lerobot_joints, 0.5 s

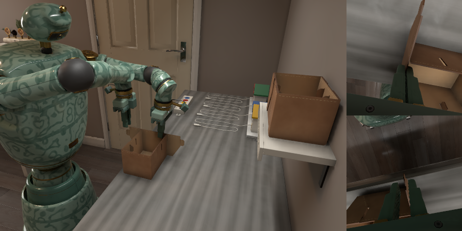R joints 122 -3 -103 102 -100 87 -105, 381 82 123, 1 -1 -100, 0 100 -1, 15. L joints 92 21 -75 88 128 -127 -70, 533 81 98, -8 -1 -100, -2 -100 1, 1. Torso joints 218. Base. Camera 850 -725 606, -28 85 -44, 95 32 1
{"right_j1.pos": 122.4, "right_j2.pos": -3.3, "right_j3.pos": -103.3, "right_j4.pos": 101.7, "right_j5.pos": -100.0, "right_j6.pos": 87.1, "right_j7.pos": -105.1, "right_grip.pos": 14, "left_j1.pos": 91.8, "left_j2.pos": 21.0, "left_j3.pos": -74.9, "left_j4.pos": 88.1, "left_j5.pos": 127.7, "left_j6.pos": -127.0, "left_j7.pos": -70.4, "left_grip.pos": 1, "t1.pos": 217.8, "forward.pos": 0.0, "left.pos": 0.0, "turn_left.pos": 0.0}

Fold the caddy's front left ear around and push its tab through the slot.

{"right_j1.pos": 121.5, "right_j2.pos": -4.3, "right_j3.pos": -108.2, "right_j4.pos": 101.4, "right_j5.pos": -99.5, "right_j6.pos": 81.4, "right_j7.pos": -145.2, "right_grip.pos": 14, "left_j1.pos": 91.7, "left_j2.pos": 21.0, "left_j3.pos": -75.0, "left_j4.pos": 87.9, "left_j5.pos": 127.8, "left_j6.pos": -127.1, "left_j7.pos": -70.5, "left_grip.pos": 0, "t1.pos": 217.5, "forward.pos": 0.0, "left.pos": 0.0, "turn_left.pos": 0.0}
